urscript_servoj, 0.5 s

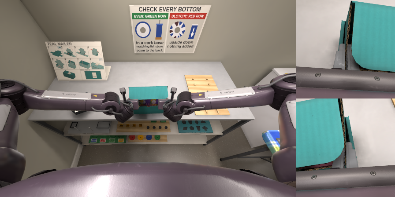R joints 83 39 -117 115 -34 -65 146, 520 -111 140, 77 -1 -64, -4 -100 -3, 2. L joints 79 40 -112 115 -36 -67 144, 517 109 142, 77 3 -64, 6 -100 3, 2. Torso joints 824. Base. Head 0 54. Camera 128 -1 705, 58 0 -82, 0 -100 0
servoj([1.4463, 0.6726, -2.0420, 2.0073, -0.5984, -1.1277, 2.5403]) # right
rq_move(250) # right
servoj([1.3742, 0.6927, -1.9552, 2.0124, -0.6346, -1.1669, 2.5185]) # left
rq_move(250) # left
set_torso([0.824])
set_base([0.000, 0.000, 0.0000])
set_head([-0.0008, 0.9506])

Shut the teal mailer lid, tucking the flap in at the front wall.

servoj([1.4374, 0.6829, -2.0222, 2.0235, -0.6265, -1.1362, 2.5467]) # right
rq_move(202) # right
servoj([1.3790, 0.6933, -1.9618, 2.0117, -0.6312, -1.1509, 2.5120]) # left
rq_move(245) # left
set_base([0.000, 0.000, 0.0001])
